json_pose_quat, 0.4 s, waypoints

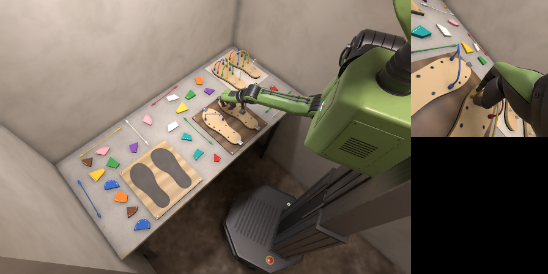R 465 -287 55, 5 -14 -99, 99 -9 6, 7, tips 15 31 124, 16 63 126, 6 44 75, -10 40 66. Base. Camera 226 456 1105, 21 -44 -87, -89 -45 1
{"arm": {"position": [0.465, -0.287, 0.055], "rotation": [0.070, 0.737, 0.671, -0.030], "gripper": 0.007, "thumb": [0.015, 0.031, 0.124], "index": [0.016, 0.063, 0.126], "middle": [0.006, 0.044, 0.075], "ring": [-0.010, 0.040, 0.066]}, "base": [0.000, 0.000, 0.000]}

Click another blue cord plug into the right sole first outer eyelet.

{"arm": {"position": [0.472, -0.255, 0.097], "rotation": [0.069, 0.738, 0.671, -0.030], "gripper": 0.009, "thumb": [0.015, 0.030, 0.124], "index": [0.016, 0.065, 0.126], "middle": [0.006, 0.044, 0.074]}}
